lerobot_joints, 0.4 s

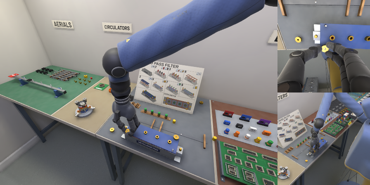R joints 123 -4 -108 116 -59 22 -51, 492 211 85, -1 -4 -100, -15 -99 5, 10, tips 0 -16 176, 15 16 177, -15 15 178. Torso joints 595. Camera 140 27 577, 78 27 -57, 32 -95 0
{"j1.pos": 122.8, "j2.pos": -4.3, "j3.pos": -108.1, "j4.pos": 116.3, "j5.pos": -59.3, "j6.pos": 22.2, "j7.pos": -51.0, "grip.pos": 6, "thumb_x.pos": 0.0, "thumb_y.pos": -16.4, "thumb_z.pos": 175.8, "index_x.pos": 15.2, "index_y.pos": 16.2, "index_z.pos": 177.1, "middle_x.pos": -15.2, "middle_y.pos": 15.3, "middle_z.pos": 177.7, "t1.pos": 595.4}

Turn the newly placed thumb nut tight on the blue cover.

{"j1.pos": 121.3, "j2.pos": -3.5, "j3.pos": -107.0, "j4.pos": 116.0, "j5.pos": -60.8, "j6.pos": 22.2, "j7.pos": -32.3, "grip.pos": 0, "thumb_x.pos": 0.0, "thumb_y.pos": 8.4, "thumb_z.pos": 163.8, "index_x.pos": 15.2, "index_y.pos": -1.7, "index_z.pos": 169.4, "middle_x.pos": -15.2, "middle_y.pos": -5.1, "middle_z.pos": 168.7, "t1.pos": 595.1}
